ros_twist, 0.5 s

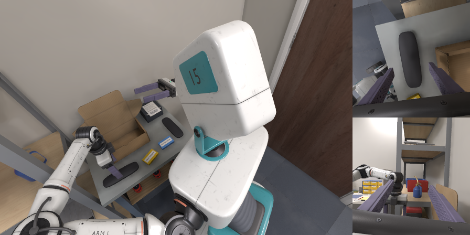R 450 -73 325, 33 92 20, 94 -31 -11, 88. L 459 193 77, 0 0 -100, 92 -39 0, 88. Base. Camera -46 258 762, 47 -50 -73, -80 -58 -12

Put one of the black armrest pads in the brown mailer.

right_twist: {linear: {x: -0.125, y: 0.108, z: -0.125}, angular: {x: -0.67, y: -0.83, z: 0.68}}
right_gripper: {position: 0.088}
left_twist: {linear: {x: 0.000, y: 0.000, z: 0.000}, angular: {x: 0.00, y: 0.00, z: 0.00}}
left_gripper: {position: 0.088}
cmd_vel: {linear: {x: 0.000, y: 0.000}, angular: {z: 0.000}}
